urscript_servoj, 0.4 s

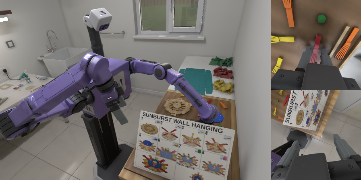R joints 149 69 72 117 -18 -118 51, 396 -245 405, 24 20 -95, 64 -77 0, 94. L joints 102 -9 11 42 9 -71 54, 649 117 29, 0 0 -100, 31 -95 0, 30. Torso joints 713. Base. Camera 732 -595 791, -51 68 -52, 83 56 -9
servoj([2.6041, 1.2123, 1.2519, 2.0442, -0.3069, -2.0616, 0.8909]) # right
rq_move(0) # right
servoj([1.7808, -0.1515, 0.1990, 0.7402, 0.1536, -1.2354, 0.9371]) # left
rq_move(174) # left
set_torso([0.713])
set_base([0.000, 0.000, 0.0000])

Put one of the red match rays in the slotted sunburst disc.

servoj([2.6033, 1.2115, 1.2518, 2.0431, -0.3068, -2.0609, 0.8902]) # right
servoj([1.7797, -0.1518, 0.1981, 0.7408, 0.1528, -1.2319, 0.9361]) # left
rq_move(255) # left
set_base([0.000, 0.000, 0.0005])
